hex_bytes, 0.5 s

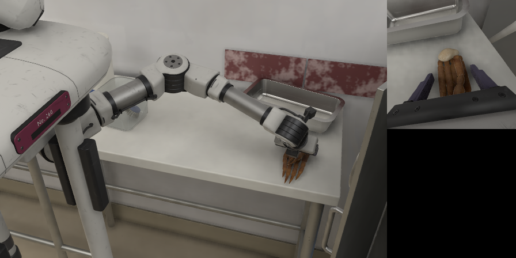R 305 764 972, 30 73 62, 89 1 -45, 86. Camera 788, -1 58 82, 100 2 0

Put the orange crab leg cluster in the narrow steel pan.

7F57F981C800800800380
